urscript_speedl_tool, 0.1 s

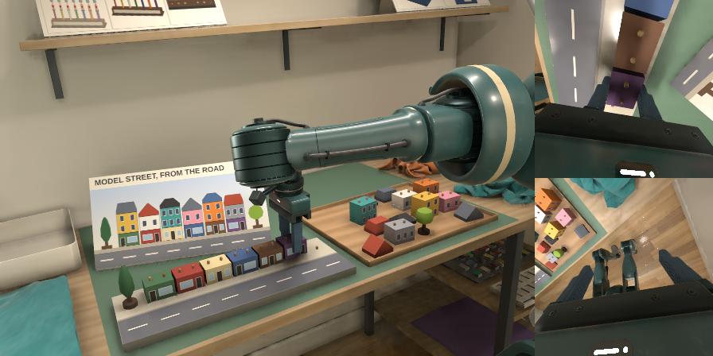R 722 192 1034, -12 99 -1, 99 12 4, 110. L 20 460 888, 0 100 0, -43 0 90, 43. Base. Camera 1290, -2 32 95, 100 7 0

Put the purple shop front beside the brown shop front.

speedl(in_tool([0.000, 0.000, 0.000, 0.00, 0.00, 0.00]), a=5) # right
rq_move(0) # right
speedl(in_tool([0.000, 0.000, 0.008, 0.00, 0.00, 0.00]), a=5) # left
rq_move(179) # left
set_base([0.000, 0.000, 0.00])
